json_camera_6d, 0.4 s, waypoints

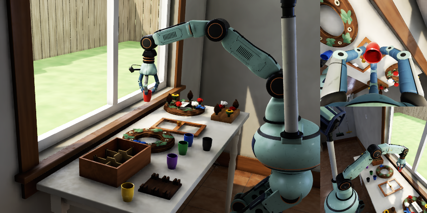R -66 -81 1969, -5 95 30, 16 -29 94, 38, tips 0 -28 146, 22 12 146, -23 14 146. Base. Camera 716, 4 -95 -30
{"arm": {"position": [-0.066, -0.081, 1.969], "rotation": [-0.986, -0.097, 0.133, 0.155, -0.292, 0.944], "gripper": 0.038, "thumb": [0.000, -0.028, 0.146], "index": [0.022, 0.012, 0.146], "middle": [-0.023, 0.014, 0.146]}, "base": [0.000, 0.000, 0.000]}

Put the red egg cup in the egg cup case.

{"arm": {"position": [-0.084, -0.051, 1.880], "rotation": [-0.792, -0.222, 0.569, 0.609, -0.212, 0.764], "gripper": 0.023, "thumb": [0.000, -0.019, 0.143], "index": [0.011, 0.006, 0.142], "middle": [-0.013, 0.008, 0.143]}, "base": [0.000, 0.000, 0.000]}
